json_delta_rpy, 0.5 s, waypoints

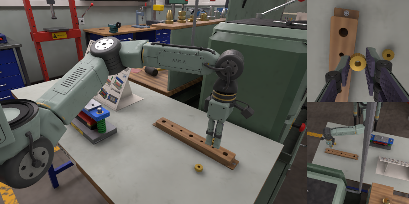R 696 -244 93, 1 -1 -100, -99 -12 -1, 23. Base. Camera 198 -429 485, 65 60 -47, 68 -73 2

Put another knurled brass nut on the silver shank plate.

{"arm": {"position": {"x": -75.0, "y": 173.6, "z": 40.2}, "rotation": {"roll": 0.5, "pitch": 0.6, "yaw": 11.4}, "grip": 0.00}}
